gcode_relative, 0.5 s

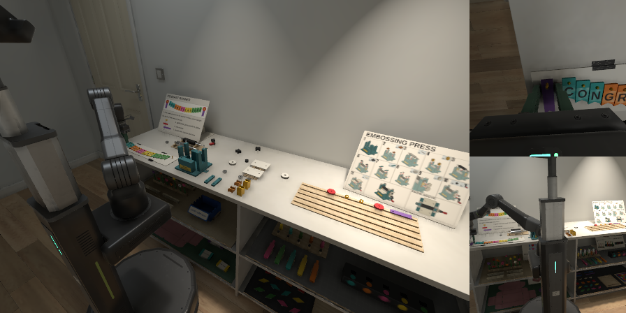R 443 603 17, -1 0 -100, 1 -100 0, 29. Base. Camera -308 -749 654, 75 45 -49, 52 -85 1

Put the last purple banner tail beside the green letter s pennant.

G91 G1 X8.5 Y-50.9 Z47.4 A-0.1 B0.1 C0.5 S29.3
